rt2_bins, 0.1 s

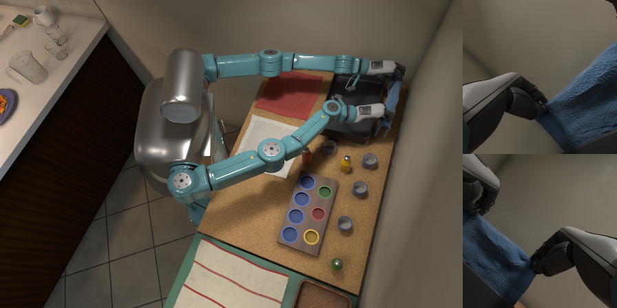R 795 43 940, 65 1 -76, 75 -16 64, 0, tips 15 36 125, 22 51 126, 6 51 124. L 867 220 940, 65 1 -76, -75 16 -64, 0, tips 17 -43 123, 23 -58 126, 5 -56 125. Base. Camera 440 -572 1984, -19 44 -88, 98 2 -21

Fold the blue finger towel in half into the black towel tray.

0 124 129 128 128 128 128 255 128 128 128 128 128 128 128 128 128 124 130 128 128 128 128 255 128 128 128 128 128 128 128 128 128 128 128 128
